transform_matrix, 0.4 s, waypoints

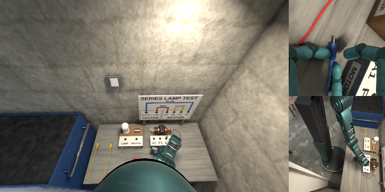R 363 -81 11, 23 49 -84, 96 1 27, 27, tips 0 -22 137, 19 11 136, -19 11 136. Base. Camera 109 0 955, 67 1 -74, 1 -100 0
matrix: -0.143 0.962 0.233 0.363 0.870 0.010 0.493 -0.081 0.472 0.273 -0.839 0.011; gripper: 0.027; thumb: 0.000 -0.022 0.137; index: 0.019 0.011 0.136; middle: -0.019 0.011 0.136
base: 0.000 0.000 0.000

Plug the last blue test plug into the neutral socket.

matrix: -0.472 0.881 0.024 0.329 0.744 0.384 0.547 -0.094 0.473 0.276 -0.837 0.009; middle: -0.019 0.011 0.137
